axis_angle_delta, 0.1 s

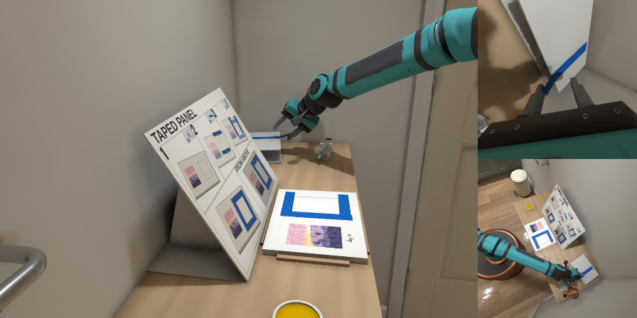R 900 -81 74, 75 6 -66, 53 56 64, 50. Camera 94 714 409, 75 -56 -36, -61 -79 -6

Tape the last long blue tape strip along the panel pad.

position: -0.9 -1.0 -0.4; gripper: 2.5
